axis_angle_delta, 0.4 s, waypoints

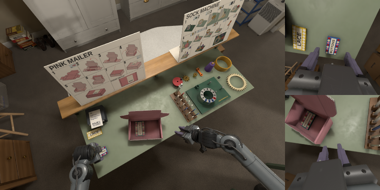R 310 -221 135, 28 43 -86, 70 -70 -13, 30. L 190 266 90, -1 0 -100, -88 -47 1, 76. Base. Head 0 68. Camera 217 0 943, 37 0 -93, 0 -100 0

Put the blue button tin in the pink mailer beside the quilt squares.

right position: 0.0 0.0 0.0; gripper: 2.9
left position: -0.3 0.5 -3.1; rotation: 0.13 -0.05 -0.99 1.5
base: 0.0 0.0 0.0
head: 0.1 0.0
